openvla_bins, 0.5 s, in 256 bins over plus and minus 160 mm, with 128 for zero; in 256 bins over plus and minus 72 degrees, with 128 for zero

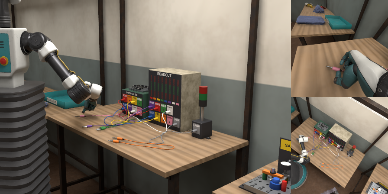R -406 102 2163, -45 87 18, -1 -21 98, 12, tips 17 28 106, 17 66 108, 6 44 75, -10 40 66, -21 39 59. Base. Camera 1435, 0 -98 -21

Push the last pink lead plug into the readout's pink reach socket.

123 154 138 128 120 127 32 128 128 128 128 128 128 128 128 128 128 128 128 128 128 128 128 128 128
